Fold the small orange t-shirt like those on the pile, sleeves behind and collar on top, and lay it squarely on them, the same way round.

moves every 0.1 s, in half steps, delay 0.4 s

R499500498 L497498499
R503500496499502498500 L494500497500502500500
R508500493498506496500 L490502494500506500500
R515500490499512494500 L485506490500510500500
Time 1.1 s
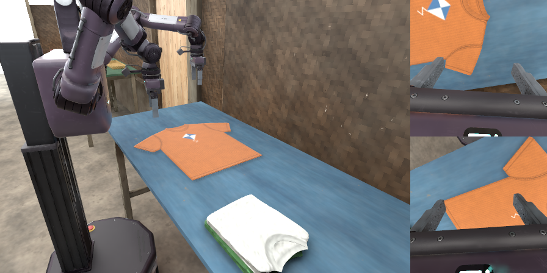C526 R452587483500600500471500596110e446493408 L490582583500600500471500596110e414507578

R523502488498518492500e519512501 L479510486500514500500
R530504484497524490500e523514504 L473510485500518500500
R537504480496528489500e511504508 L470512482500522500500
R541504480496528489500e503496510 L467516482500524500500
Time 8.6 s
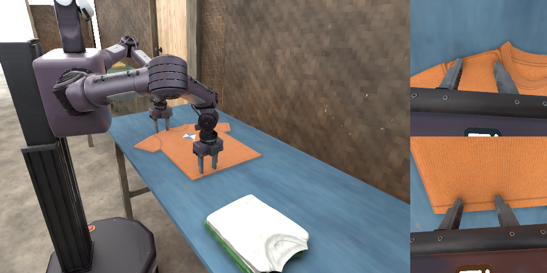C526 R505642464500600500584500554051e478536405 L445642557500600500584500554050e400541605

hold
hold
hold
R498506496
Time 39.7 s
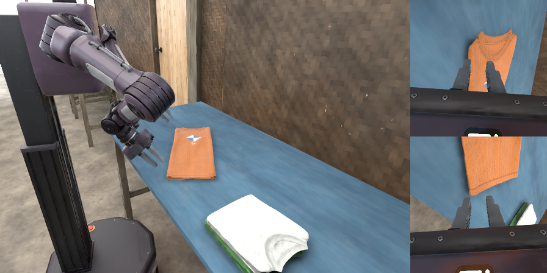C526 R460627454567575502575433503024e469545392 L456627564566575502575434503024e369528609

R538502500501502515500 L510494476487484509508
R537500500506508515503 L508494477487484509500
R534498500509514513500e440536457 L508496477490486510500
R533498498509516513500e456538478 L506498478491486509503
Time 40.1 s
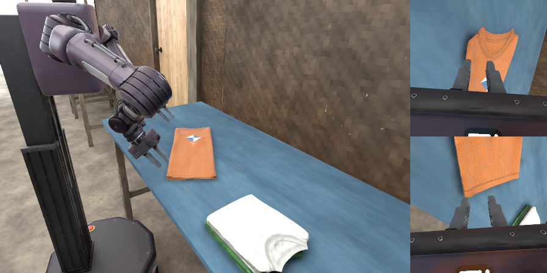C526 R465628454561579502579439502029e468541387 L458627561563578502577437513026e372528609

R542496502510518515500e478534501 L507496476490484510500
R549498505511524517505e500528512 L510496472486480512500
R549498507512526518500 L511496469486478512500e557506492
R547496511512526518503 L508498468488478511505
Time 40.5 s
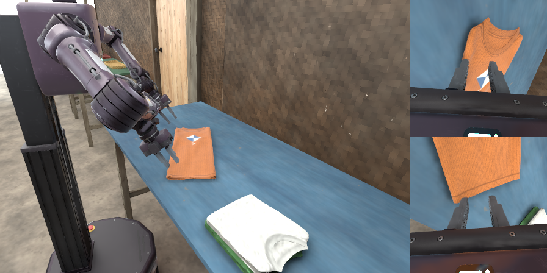C526 R473628453552586502585448494032e457545376 L461626556557582502579445527035e377529609

R546494514511526519500 L507496467488478511500
R544496517509526520500 L503496469487478514503
R541496521508526519500e538494541 L503498469489476513500
R540494524507526517505e545484544 L505498468489476513500
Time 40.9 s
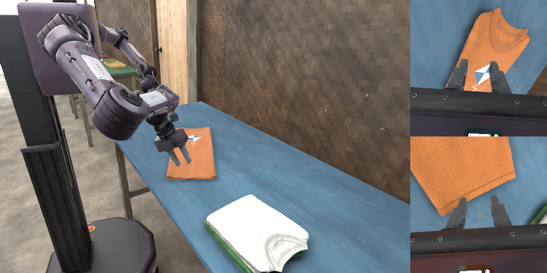C526 R484628455540592501589462474040e455550378 L463625550550587502578455544040e387531608

R540494528505526518500e543486549 L505498468489476513500
R536494533504528520503e541488555 L505498468491476512505
R531494536503528519500e541484558 L502500467492476514500
R528494539503526519503e539480559 L502500467492476514503
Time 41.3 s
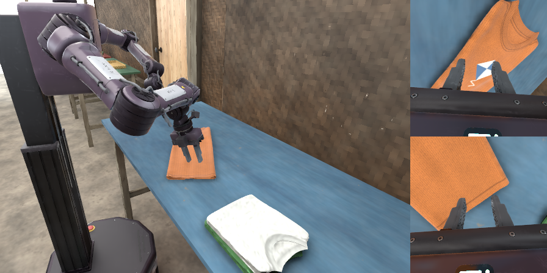C526 R494627459526597501586477454045e461551385 L465625543541591502572466561043e398533605

R525494541503526519500e535482563 L502500467492476511500
R522496545502528517500e532482567 L501502465493476513503
R517496548500528512500e527482567 L501500465493476513500
R515496549500528504505e523482563 L501500468493476513500
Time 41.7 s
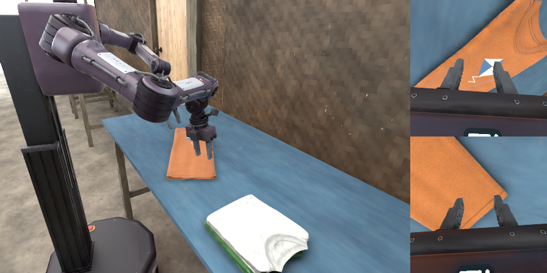C526 R502627467511599500577491436051e470547396 L466625536531595501562479575051e409536600

R512498551500528500500e518482558 L501502468495476512500
R510498552500528500503e515484560 L500504466495476512505e540498465
R505500552500526500500e510486560 L500504466495476512500e543486465
R504502553500526500500e508486560 L501504468498474513500e542484464
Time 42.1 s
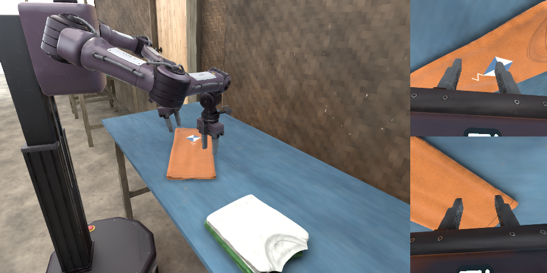C526 R507626477500600500562500421056e477543410 L467625528522598501549488587054e419539593

R501504552499528498500e506488561 L501506468498474513500e540484460
R497506552501528497500e501490561 L501508468498476513500e537486464
R495508553502528499500e499490560 L499510469498476513500e533488464
R491508550500528500500e495494562 L497510470500476512500e528492464
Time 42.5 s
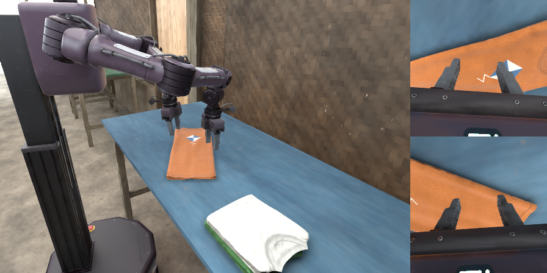C526 R509626489499600500544500410059e480539423 L467627521512599501532496595059e427539586

R491510546500526500500e490502558 L499512473499476507500e519502469
R491516542500524500500 L499516478499478503500e510514476
R490520533499520498500 L499518482498484501500e505516484
R491518525501514497500 L498516488500488500500e503512489
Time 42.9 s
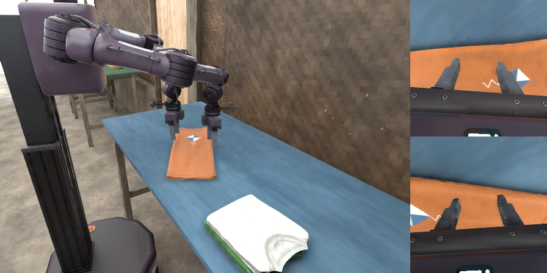C526 R509628501500600500523500403059e481537435 L468629514502600500513499599059e435536577

R493516513502508499500 L499512494
R496514505 L498510496
hold
R497500499
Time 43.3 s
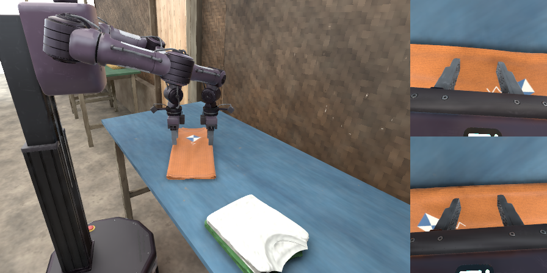C526 R508632509500600500507500400059e478538446 L468632510500600500499500600059e438538572

hold
hold
hold
hold
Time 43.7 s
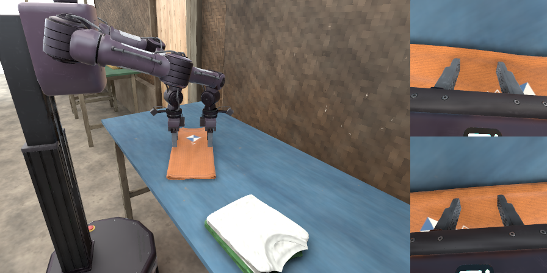C526 R507635511500600500503500400059e477540448 L468635509500600500497500600059e438539571

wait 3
R497502499 L498504501
R497508499 L498508501
R496514497 L497512499
R496516497 L497516499
R497516499 L497518499
R497516499 L497518499
R497516499 L497518499
